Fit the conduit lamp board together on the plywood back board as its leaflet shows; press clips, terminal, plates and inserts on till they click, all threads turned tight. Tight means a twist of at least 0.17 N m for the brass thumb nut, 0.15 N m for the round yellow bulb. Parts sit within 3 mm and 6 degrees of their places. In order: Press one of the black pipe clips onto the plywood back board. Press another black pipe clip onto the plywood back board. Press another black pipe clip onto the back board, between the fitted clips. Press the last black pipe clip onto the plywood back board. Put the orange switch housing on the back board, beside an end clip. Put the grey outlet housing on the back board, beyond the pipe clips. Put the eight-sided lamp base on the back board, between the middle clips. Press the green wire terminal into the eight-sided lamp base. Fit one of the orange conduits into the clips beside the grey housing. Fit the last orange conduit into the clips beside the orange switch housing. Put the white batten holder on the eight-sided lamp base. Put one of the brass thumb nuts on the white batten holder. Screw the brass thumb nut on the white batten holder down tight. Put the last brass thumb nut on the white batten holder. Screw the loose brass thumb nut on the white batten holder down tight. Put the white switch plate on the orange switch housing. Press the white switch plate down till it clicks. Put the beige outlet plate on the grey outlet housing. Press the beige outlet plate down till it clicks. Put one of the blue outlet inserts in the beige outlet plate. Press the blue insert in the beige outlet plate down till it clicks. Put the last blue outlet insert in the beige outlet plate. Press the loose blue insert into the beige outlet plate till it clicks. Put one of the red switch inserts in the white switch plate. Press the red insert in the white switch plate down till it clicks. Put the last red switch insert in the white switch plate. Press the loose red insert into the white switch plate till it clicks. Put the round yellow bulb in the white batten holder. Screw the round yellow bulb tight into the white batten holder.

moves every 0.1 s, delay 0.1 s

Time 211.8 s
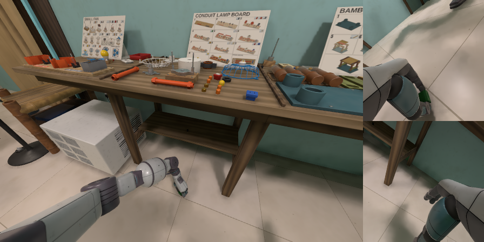C537 R621626249497600493534508594119t521486652i530630654m506630654e646496146 L499739352500600500429500571015t522466653i523417655m508446593e424626302

Lt502483495i503517495m500500496
L500496500t502482495i503518495m500500496
L500488500m500500496
L500480501m500500496
L500474501m500500496
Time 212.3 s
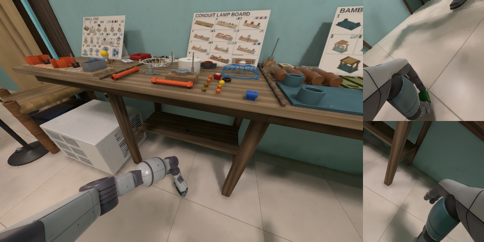C537 R621626249497600493534508594119t521486652i530630654m506630654e646496146 L499737352500600500429500571012t522465653i523418654m509446587e422625302

L500474500e482491504
L501477500m500500496
L500484500
L500493500
Lm500499498
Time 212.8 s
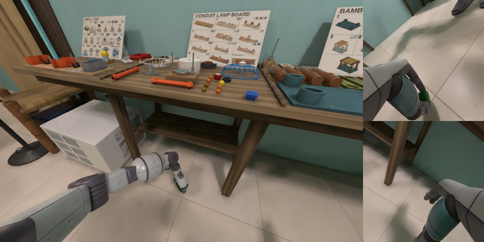C537 R621626249497600493534508594119t521486652i530630654m506630654e646496146 L499724353500600500429500571012t522465653i523418654m509446581e414622304

hold
hold
L502490492
L504478484
L506467477
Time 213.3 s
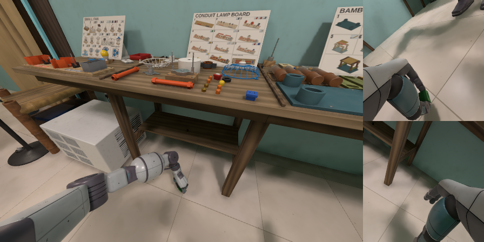C537 R621626249497600493534508594119t521486652i530630654m506630654e646496146 L500721350500600500429500571012t522465653i523418654m509445579e409621303

L508460472
L509458469e473490497
L509458469e476489499
L509457469e480490499
L509457469
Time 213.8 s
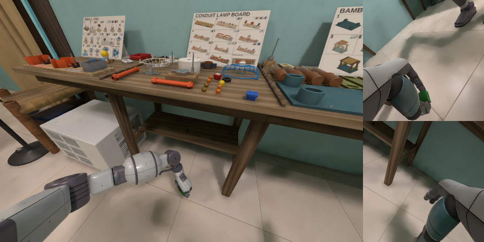C537 R621626249497600493534508594119t521486652i530630654m506630654e646496146 L504699334499600501429499571012t522465653i523418654m509445579e395616301

L509457469
L510457469
L509457469
L509457469
L509457469e494492504
